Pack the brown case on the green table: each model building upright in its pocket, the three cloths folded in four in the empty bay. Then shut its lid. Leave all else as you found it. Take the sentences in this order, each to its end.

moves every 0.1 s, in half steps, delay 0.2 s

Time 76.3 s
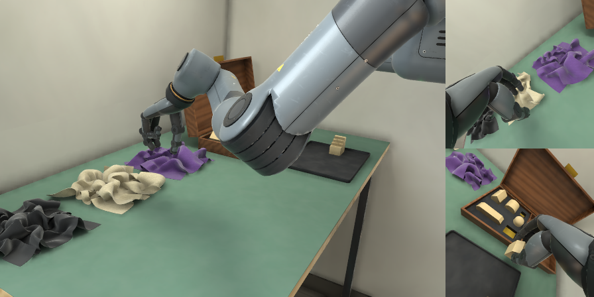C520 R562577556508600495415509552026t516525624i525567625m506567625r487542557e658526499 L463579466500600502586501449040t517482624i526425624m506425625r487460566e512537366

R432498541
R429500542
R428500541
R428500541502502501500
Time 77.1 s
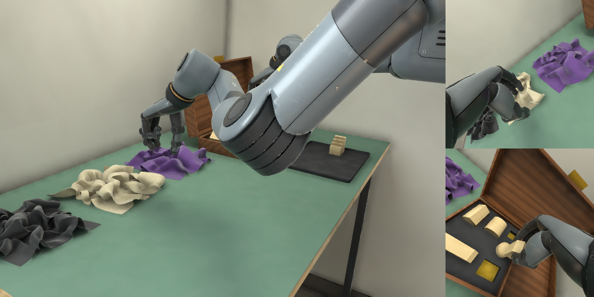C520 R530577574508600495415509552026t516525624i525567625m506567625r487542557e624528514 L463579466500600502586501449040t517482624i526425624m506425625r487460566e512537366

R436510536
R457524526
R478538514t502512497r500501499
R493546506
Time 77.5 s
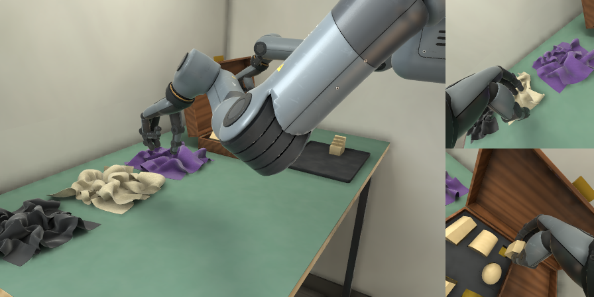C520 R515579581508600494415510551026t516525624i525567625m506567625r487542557e605523518 L463579466500600502586501449040t517482624i526425624m506425625r487460566e512537366

R501544503
R502534501
R500520500
R501508498
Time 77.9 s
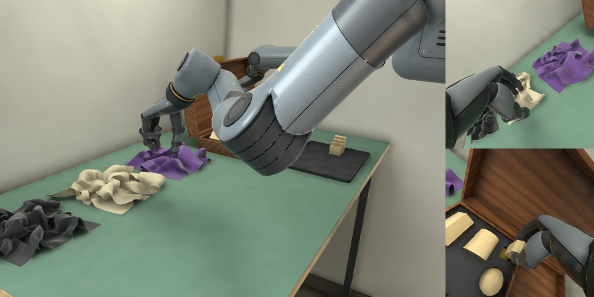C520 R514588583508600495415509551026t517525623i525567625m506567625r486543556e597523516 L463579466500600502586501449040t517482624i526425624m506425625r487460566e512537366

R499500497
L501500498
hold
hold
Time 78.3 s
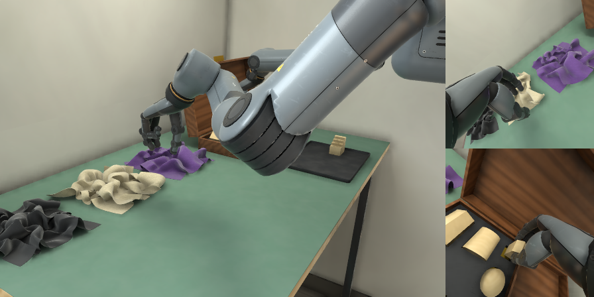C520 R513589583508600495415509551026t517525623i525567625m506567625r486543556e597524515 L463579466500600502586501449040t517482624i526425624m506425625r487460566e512537366

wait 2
R501502498502500501500
hold
R501504498501498503500
R501502498
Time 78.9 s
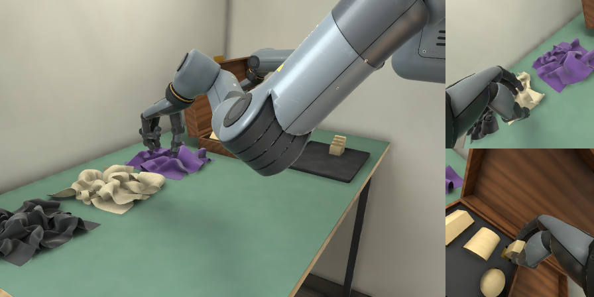C520 R513590583507600496415509551026t517525623i525567625m506567625r486543556e597524515 L463579466500600502586501449040t517482624i526425624m506425625r487460566e512537366

R504504497
R504504497501500503500
R503506499
R501506498
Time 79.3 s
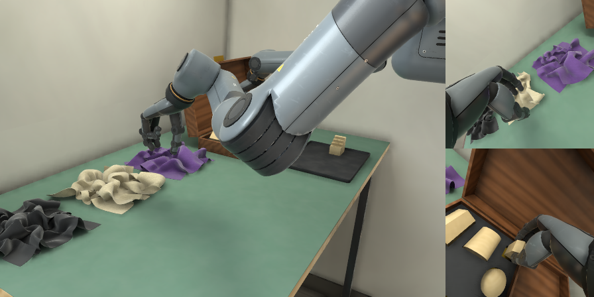C520 R514590582506600496414507551026t517525623i525567625m506567625r486543556e598524515 L463579466500600502586501449040t517482624i526425624m506425625r487460566e512537366

R498506499
R500508500
R500506500
R500506500
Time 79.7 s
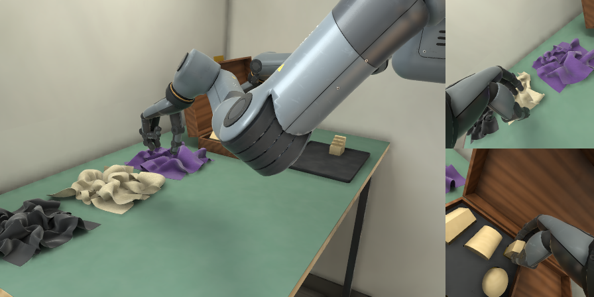C520 R514592582505600496414506551026t517525623i525567625m506567625r486543556e598525515 L463579466500600502586501449040t517482624i526425624m506425625r487460566e512537366

R500506500
R500508500
R503508499
R503506499
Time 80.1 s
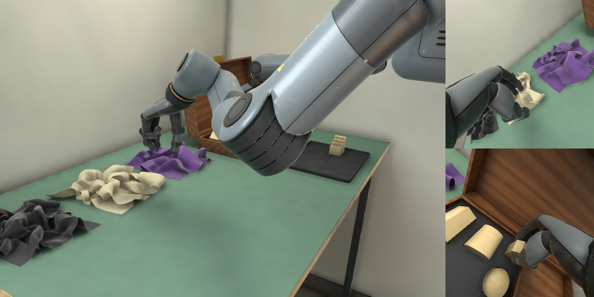C520 R514593582505600496414506551026t517525623i525567625m506567625r486543556e598525514 L463579466500600502586501449040t517482624i526425624m506425625r487460566e512537366

R500506500
R500508500
R500508500
R500508500
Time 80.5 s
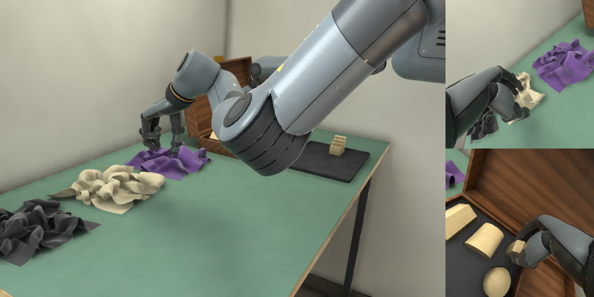C520 R514595582505600496414506551026t517525623i525567625m506567625r486543556e597525514 L463579466500600502586501449040t517482624i526425624m506425625r487460566e512537366

R500506500
R500506500
R500504500
R501502498
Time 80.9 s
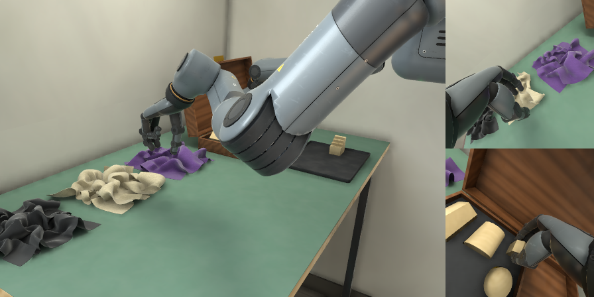C520 R514597582505600496414506551026t517525623i525567625m506567625r486543556e596525514 L463579466500600502586501449040t517482624i526425624m506425625r487460566e512537366

R501502498
R500502500
hold
hold
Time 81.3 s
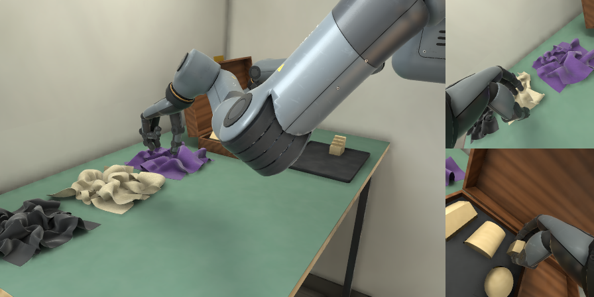C520 R514597582505600496414506551026t517525623i525567625m506567625r486543556e596525514 L463579466500600502586501449040t517482624i526425624m506425625r487460566e512537366

Rt501506499i500497499m500497499
R500500500t500501500i500499500m500499500
Rt500499500i500501500m500501500
R499498502t500499500i500502500m500502500
Rt500498500i500503500m500503500
Rt500498500i500503500m500503500
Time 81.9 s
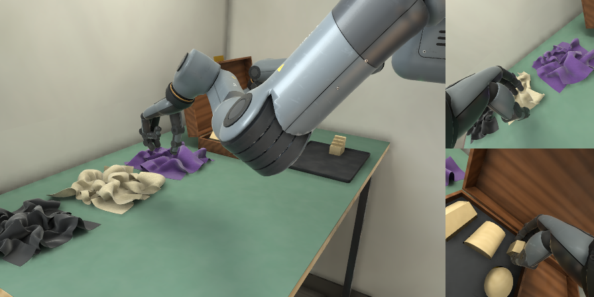C520 R514597582505600496414506551028t516523624i525568625m506568625r486543556e596525514 L463579466500600502586501449040t517482624i526425624m506425625r487460566e512537366

Rt500496500i500504500m500504500r500498504
Rt500497500r500497506
Rr500498507
Rr500499506
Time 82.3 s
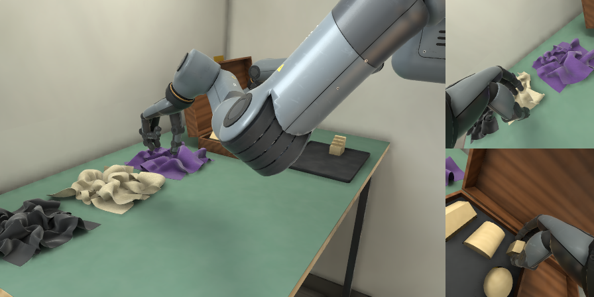C520 R514597582505600496414506551035t516521624i526572625m506572625r487542558e595525514 L463579466500600502586501449040t517482624i526425624m506425625r487460566e512537366

Rr500500504
Rt501500500r500500503
hold
hold
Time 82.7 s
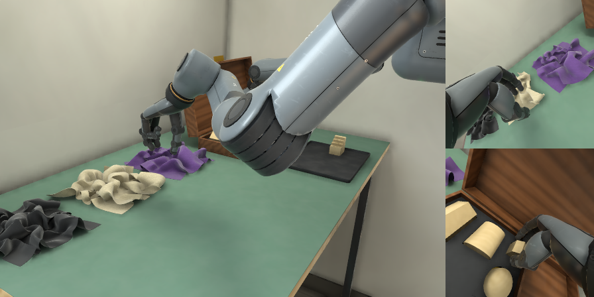C520 R514597582505600496414506551037t516520624i526574625m506573625r487540566e595525514 L463579466500600502586501449040t517482624i526425624m506425625r487460566e512537366

hold
R498488499
R498476499
R500468500
R500466500
R498468499
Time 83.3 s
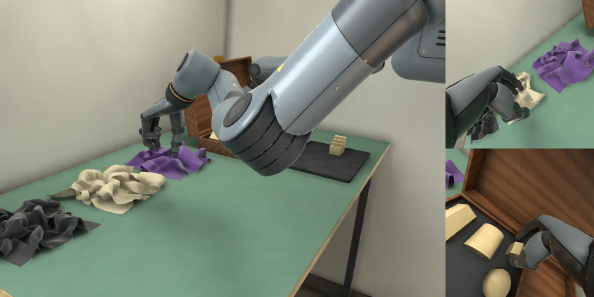C520 R513595582505600497414506551038t517520624i526574625m506573625r487540566e597525514 L463579466500600502586501449040t517482624i526425624m506425625r487460566e512537366

R496474498
R498484499
hold
hold
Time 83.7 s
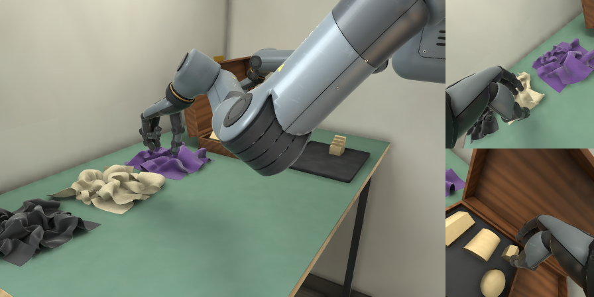C520 R513588582505600497414506551038t517520624i526574625m506573625r487540566e599525515 L463579466500600502586501449040t517482624i526425624m506425625r487460566e512537366

hold
R506494496t500495500i500505500m500506500
R518490491t500490500i501510500m500511500
R531484486
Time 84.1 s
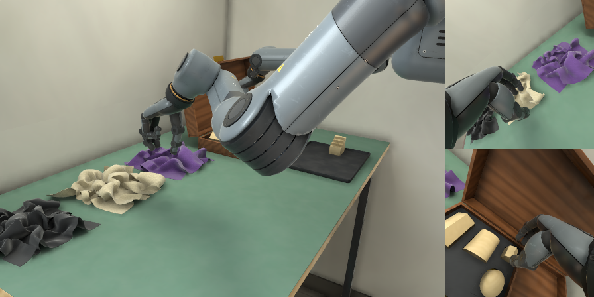C520 R513587582505600496414506551038t517519624i526574625m506573625r487540566e599525515 L463579466500600502586501449040t517482624i526425624m506425625r487460566e512537366

R539480483 L502498501
R550480479
R560484475
R571494471498498499500
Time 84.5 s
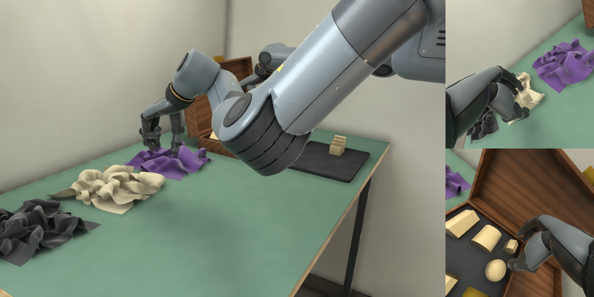C520 R520583579505600497414506551057t517510624i527583625m506584625r487540566e608527515 L463579466500600502586501449040t517482624i526425624m506425625r487460566e512537366

R576500470
R576502470
R579504469 L499500497
R578504470
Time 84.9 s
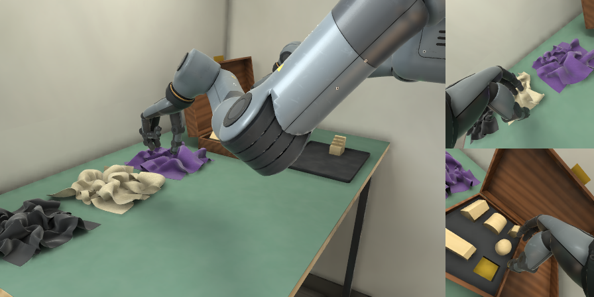C520 R536582573505600497414506551058t517510624i527583625m506584625r487540566e626529513 L463579466500600502586501449040t517482624i526425624m506425625r487460566e512537366

R580504471 L500500500
R581504469
R579504469e575482467
R578502470e571478467
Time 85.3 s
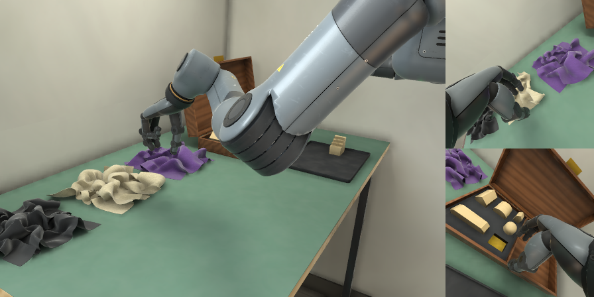C520 R554582567505600497414506551058t517510624i527583625m506584625r487540566e644529507 L463579466500600502586501449040t517482624i526425624m506425625r487460566e512537366

R578502470
R578504470
R578504470
R581504469500502500500
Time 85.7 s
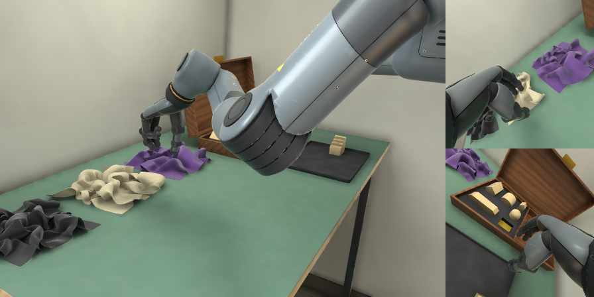C520 R571583560505600497414506551058t517510624i527583625m506584625r487540566e660525499 L463579466500600502586501449040t517482624i526425624m506425625r487460566e512536366

R580504471
R577506472
R567514474
R543536483
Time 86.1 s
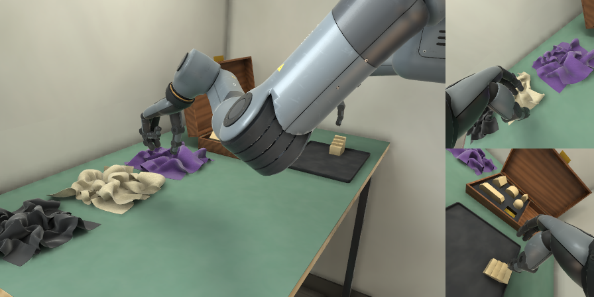C520 R589583554505600498415505552058t517510624i527583625m506584625r487540566e672519488 L463579466500600502586501449040t517482624i526425624m506425625r487460566e512536366

R518554495
R504558500
R502550501
R500538500
